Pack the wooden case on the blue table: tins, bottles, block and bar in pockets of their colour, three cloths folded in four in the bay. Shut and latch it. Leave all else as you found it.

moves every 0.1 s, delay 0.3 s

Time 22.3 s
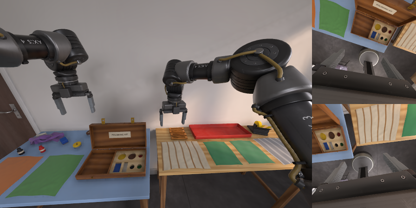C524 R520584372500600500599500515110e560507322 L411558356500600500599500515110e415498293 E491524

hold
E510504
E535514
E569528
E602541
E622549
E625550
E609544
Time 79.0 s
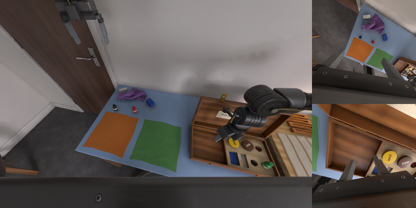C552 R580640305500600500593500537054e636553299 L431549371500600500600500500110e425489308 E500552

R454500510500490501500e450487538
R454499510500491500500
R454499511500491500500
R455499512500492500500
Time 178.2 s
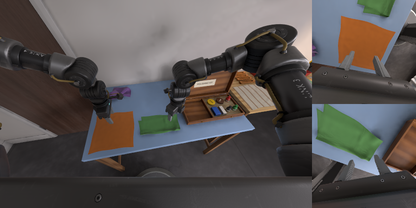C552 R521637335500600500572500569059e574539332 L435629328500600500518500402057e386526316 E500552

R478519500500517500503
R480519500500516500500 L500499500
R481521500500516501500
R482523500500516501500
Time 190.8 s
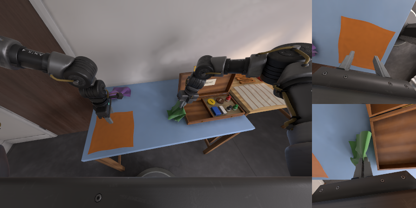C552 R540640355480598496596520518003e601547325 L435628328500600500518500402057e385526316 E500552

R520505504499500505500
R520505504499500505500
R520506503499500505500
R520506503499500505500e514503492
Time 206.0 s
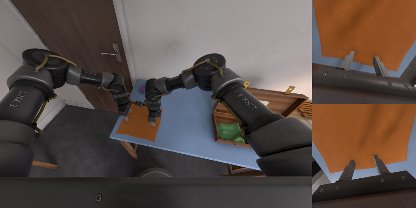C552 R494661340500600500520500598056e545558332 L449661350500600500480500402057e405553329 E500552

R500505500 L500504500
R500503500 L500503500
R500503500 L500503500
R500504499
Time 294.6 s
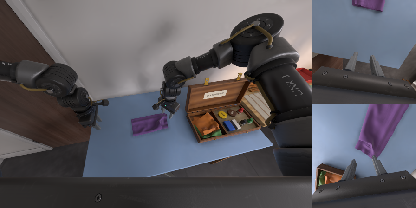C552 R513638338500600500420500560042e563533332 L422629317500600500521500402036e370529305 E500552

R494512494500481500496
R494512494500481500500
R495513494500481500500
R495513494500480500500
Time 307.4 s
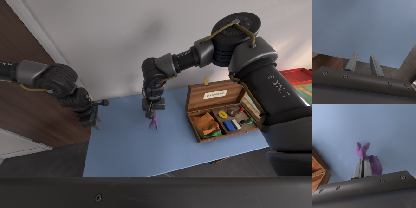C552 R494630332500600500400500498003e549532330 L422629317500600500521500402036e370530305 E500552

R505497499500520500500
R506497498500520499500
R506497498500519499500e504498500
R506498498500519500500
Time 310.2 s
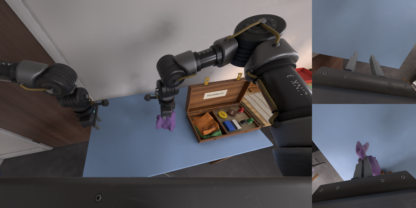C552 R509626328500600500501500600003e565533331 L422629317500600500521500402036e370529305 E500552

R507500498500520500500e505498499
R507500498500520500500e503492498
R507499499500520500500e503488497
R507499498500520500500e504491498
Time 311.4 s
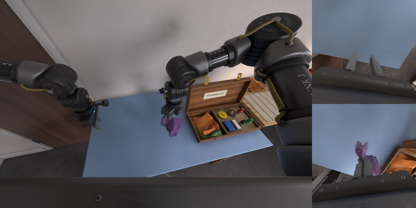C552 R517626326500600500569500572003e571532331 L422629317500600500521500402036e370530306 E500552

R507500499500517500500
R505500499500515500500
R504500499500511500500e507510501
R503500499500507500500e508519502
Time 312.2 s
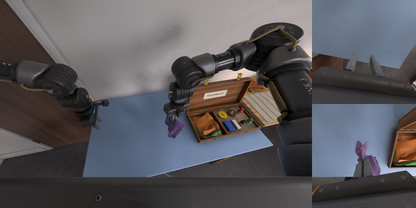C552 R521626325500600500592500540003e578538331 L422629317500600500521500402036e370529305 E500552

hold
hold
hold
hold
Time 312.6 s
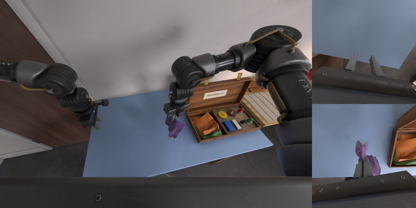C552 R521626325500600500592500539003e578538331 L422628317500600500521500402036e370529305 E500552

hold
hold
hold
hold
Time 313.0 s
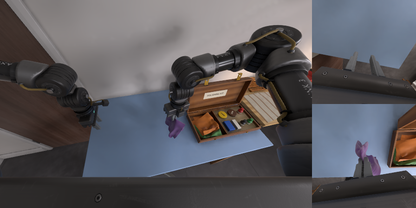C552 R521626325500600500592500540003e578538331 L422628317500600500521500402036e370529305 E500552

hold
hold
hold
hold
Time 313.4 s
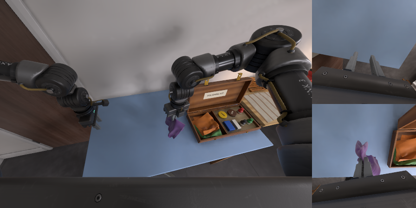C552 R521626325500600500592500540003e578538331 L422628317500600500521500402036e370529305 E500552

hold
hold
R503502500
R506504501499501501500e508501499
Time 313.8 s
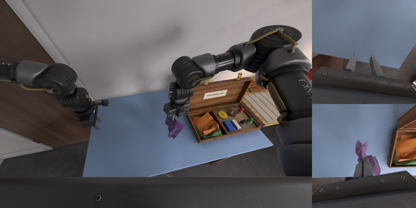C552 R521626325500600500592500540003e578538331 L422628317500600500521500402036e370529305 E500552

R510508501e511498498
R513509502499502502500e516500497
R515511501500502503500e520505496
R516511502500502503500
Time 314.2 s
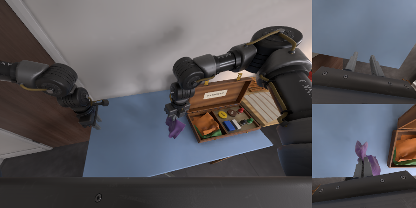C552 R522627325499600500592501539003e579538331 L422629317500600500521500402036e370530305 E500552

R518511502499502503500
R518510503499503503500
R518509503499503503500
R518508503499504503500
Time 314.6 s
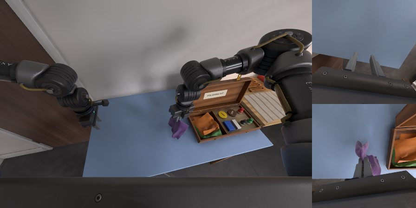C552 R529632326496600499593504537003e588540329 L422629317500600500521500402036e370529305 E500552

R518507504499504504500
R519507504499505504500
R519507504499505504500
R519506504499504503500
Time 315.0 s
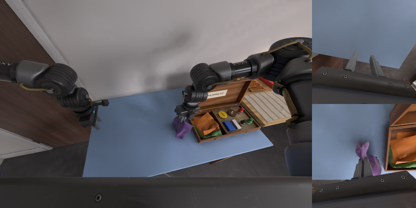C552 R535635327492600498594508533003e596543327 L422629317500600500521500402036e370529305 E500552

R519506504499504503500
R519505504499504504500
R519505504499503504500
R519505504498502505500
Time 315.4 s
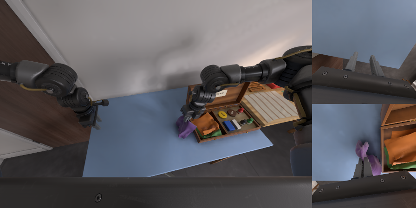C552 R542637329487599497595513528003e606547323 L422629317500600500521500402036e370529305 E500552

R519505504498502505500
R519504504499502505500
R519504503499502504500
R519504504499502504500
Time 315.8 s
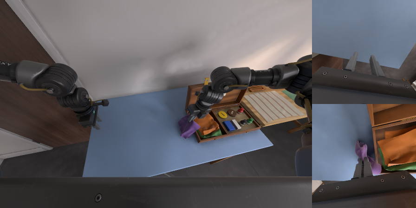C552 R550640331480598495595520523003e618550316 L422629317500600500521500402036e370529305 E500552

R520504504499502505500
R519504504499501505500
R519504504499501505500
R519504504498500505500
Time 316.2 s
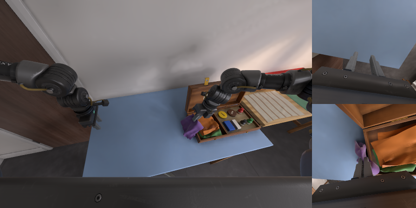C552 R556641332476597495595525521003e624552311 L422629317500600500521500402036e370529305 E500552

R519504504499500505500
R519504504499500505500
R519504504499500505500
R519505504499500505500
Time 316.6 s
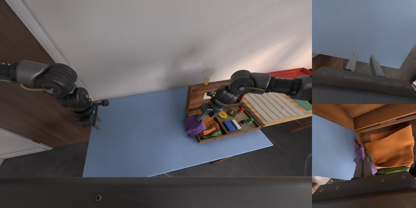C552 R564643333469595493593532520003e631554305 L422629317500600500521500402036e370529305 E500552

R519505504499500505500
R519505504499500505500
R519505504499500505500
R519506503499500505500
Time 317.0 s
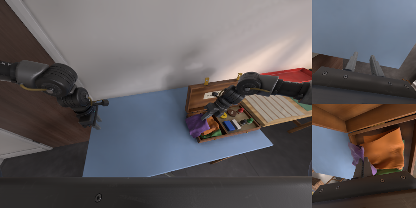C552 R572645335462592492590539519003e636556298 L422629317500600500521500402036e370529305 E500552

R519507503499501505500
R518507504499501506500
R518507504499500506500
R517507504499500505500
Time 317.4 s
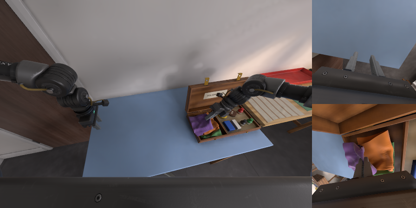C552 R579647337456589491587545519003e639558295 L422629317500600500521500402036e370529305 E500552

R515507503499500504500
R513506503499500503500
R509505502499500503500
R506503501
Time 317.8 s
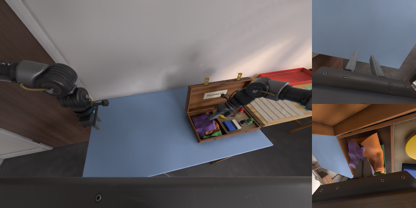C552 R585650338450586490584551518003e640560293 L422629317500600500521500402036e370529305 E500552

R503502500
hold
hold
hold
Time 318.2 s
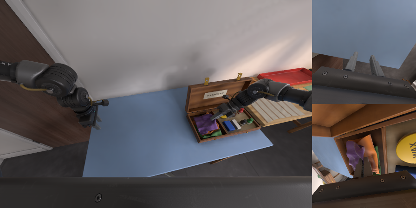C552 R588651339447584489583554517003e640561293 L422629317500600500521500402036e370529305 E500552

R501502500500500502500e500499502
R502504501500500503500
R503505501499500504500
R503505501499500504500
hold
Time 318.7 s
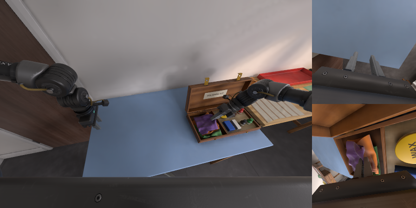C552 R589652339446583489582555517003e640561293 L422629317500600500521500402036e370529305 E500552

R501501500
hold
hold
hold
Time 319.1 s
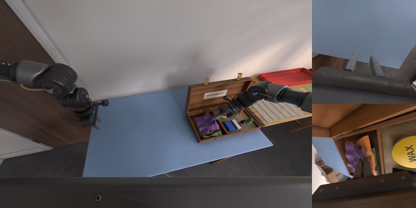C552 R589653339443581488580558517003e639562294 L422629317500600500521500402036e370529305 E500552

R501499500500500500510
R500499500500500500511
R500499500
R500499500500500500517
R500498500
R501497500
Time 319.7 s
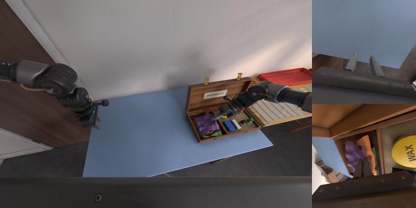C552 R589653339443581488580558517012e640562293 L422629317500600500521500402036e370529305 E500552

R504493501
R509488502
R513482503
R515478502500499499503
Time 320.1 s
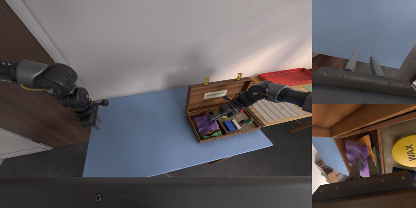C552 R590652339443581488580558517022e640561293 L422629317500600500521500402036e370529305 E500552

R512476501502498495500
R508476498503497491506
R505477495504496487500
R504478493504495485503
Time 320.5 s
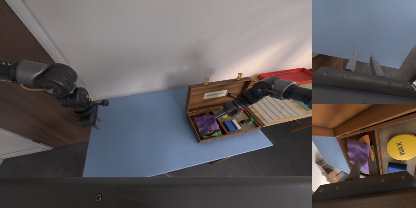C552 R595645340444582488580557517023e641557292 L422629317500600500521500402036e370529305 E500552

R502479492504495484500
R501479490505495484503e500479497
R499480488505494485500
R498481485505494485503
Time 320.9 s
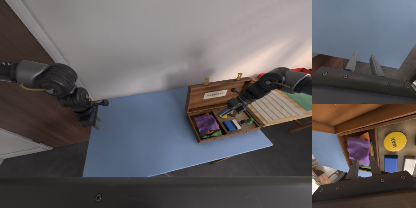C552 R597637338459591490587542524031e643550289 L422629317500600500521500402036e370529306 E500552

R495483482504495485500
R492484481504495485500e494482505
R490487482504495486500e492479508
R490490484504496488503e489478510
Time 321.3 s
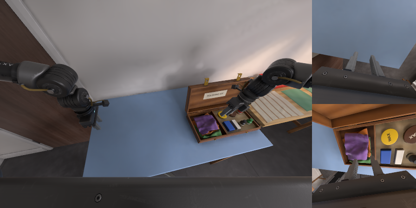C552 R597631334476597494591525532037e643545288 L422629317500600500521500402036e370530306 E500552

R490493487503497492500e489483510
R493496490501498495500
R496498494500499497500
hold
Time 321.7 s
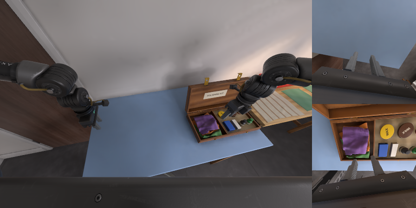C552 R593625328495600499592505539040e641537290 L422629317500600500521500402036e370529305 E500552

hold
hold
hold
hold
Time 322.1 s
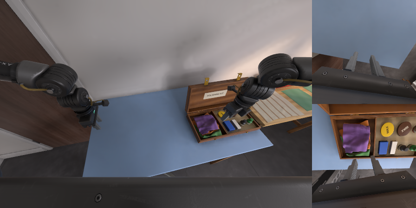C552 R591624325500600500592500540040e638534293 L422629317500600500521500402036e370530305 E500552

R499500499
hold
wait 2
R501497502500497500500
R503494504500494500503
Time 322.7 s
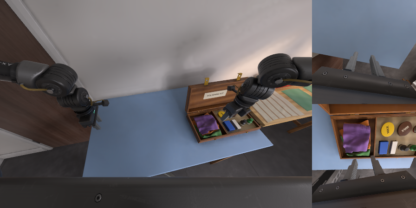C552 R591624325500600500592500540040e638534293 L422629317500600500521500402036e370530305 E500552

R505490508500490500500
R506487511500488500506
R507485513500485500500e497488499
R507485515500484500500e495483500
R507485516500483500500e495483500
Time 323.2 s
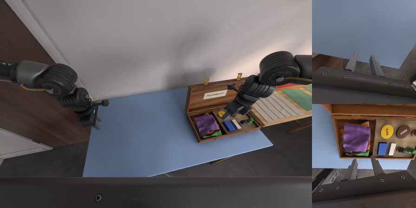C552 R592621327500600500588500548046e638533292 L422629317500600500521500402036e370530305 E500552

R507485517500483500504
R507486517500483500500
R507486518500483500500
R506487519500483500500
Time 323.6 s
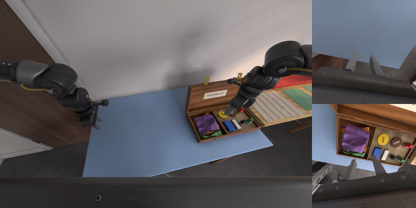C552 R595616332500600500577500563046e637528292 L422629317500600500521500402036e370529305 E500552

R505487519500483500504
R504488519500483500500
R505489520501483500500
R505490521501484500500
